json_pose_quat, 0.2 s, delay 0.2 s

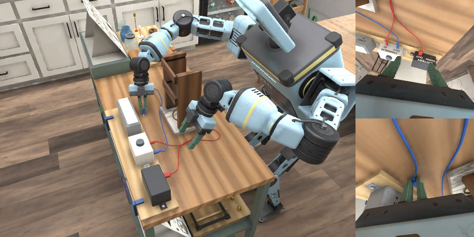R 649 -219 15, 13 40 -91, -95 31 0, 11. L 595 169 174, 47 -7 -88, 0 100 -8, 70. Base. Camera 880 822 906, -27 -69 -67, -93 38 -2
{"right": {"position": [0.649, -0.219, 0.015], "rotation": [0.174, -0.573, 0.791, 0.127], "gripper": 0.011}, "left": {"position": [0.595, 0.169, 0.174], "rotation": [0.241, -0.010, 0.970, -0.040], "gripper": 0.070}, "base": [0.000, 0.000, 0.000]}

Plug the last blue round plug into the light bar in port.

{"right": {"position": [0.649, -0.219, 0.044], "rotation": [0.172, -0.574, 0.791, 0.128], "gripper": 0.000}, "left": {"position": [0.595, 0.168, 0.174]}}
